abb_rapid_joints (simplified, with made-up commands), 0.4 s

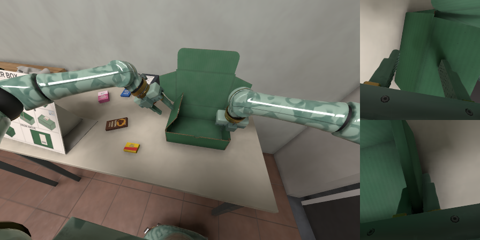R joints 100 29 -100 98 96 -87 96, 570 -110 31, 26 1 -97, 4 -100 0, 9. L joints 98 54 -88 104 116 -64 69, 560 160 109, 21 -54 -82, 3 -83 55, 60. Torso joints 215. Base. Head 12 48. Camera 198 17 466, 65 14 -74, 21 -98 0
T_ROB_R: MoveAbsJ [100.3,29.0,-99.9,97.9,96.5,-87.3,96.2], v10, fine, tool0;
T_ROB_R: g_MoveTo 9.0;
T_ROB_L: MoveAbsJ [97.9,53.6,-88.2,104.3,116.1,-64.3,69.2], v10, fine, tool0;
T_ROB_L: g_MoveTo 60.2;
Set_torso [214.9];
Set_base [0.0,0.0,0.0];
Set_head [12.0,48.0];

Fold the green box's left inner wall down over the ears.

T_ROB_R: MoveAbsJ [100.1,28.6,-100.2,97.4,96.6,-87.4,96.2], v10, fine, tool0;
T_ROB_R: g_MoveTo 4.1;
T_ROB_L: MoveAbsJ [104.7,39.9,-97.0,104.7,101.9,-74.5,92.3], v150, fine, tool0;
T_ROB_L: g_MoveTo 46.7;
